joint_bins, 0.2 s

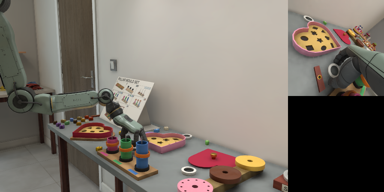R joints 37 6 89 -23 -65 39, 468 -367 819, 0 0 -100, 30 -96 0, 61, tips 19 16 149, 31 96 150, 8 97 150, -13 48 80. Torso joints 745. Base. Camera -401 -1114 1262, 77 61 -17, 62 -79 -1

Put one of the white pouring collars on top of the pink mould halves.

128 128 128 128 128 128 117 128 133 128 128 123 128 128 124 128 128 128 128 128 128 128 128
